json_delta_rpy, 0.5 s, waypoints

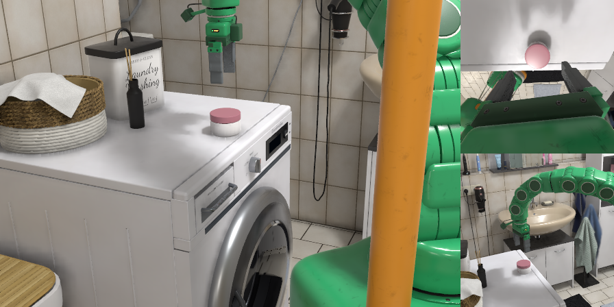R 749 78 150, -1 0 -100, 81 -58 0, 94. Camera -546 517 501, 87 -30 -38, -34 -94 -3

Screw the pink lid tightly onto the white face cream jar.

{"done": true}
